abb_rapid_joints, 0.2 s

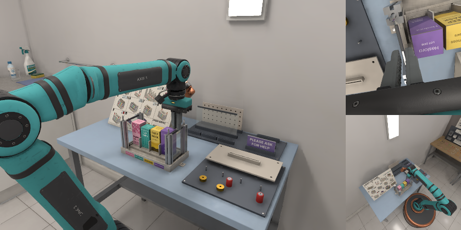R joints 17 -26 118 0 87 -7, 380 -100 991, 0 0 -100, 18 98 0, 9. Base. Camera -402 -427 1377, 85 37 -37, 40 -92 -1
MoveAbsJ [17.3,-25.7,118.4,-0.1,87.0,-6.7], vmax, fine, tool0;
g_MoveTo 8.7;
Set_base [0.0,0.0,0.0];

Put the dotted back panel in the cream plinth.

MoveAbsJ [17.0,-22.8,113.6,-0.1,88.9,-12.4], vmax, fine, tool0;
g_MoveTo 9.3;
Set_base [0.1,0.1,0.0];
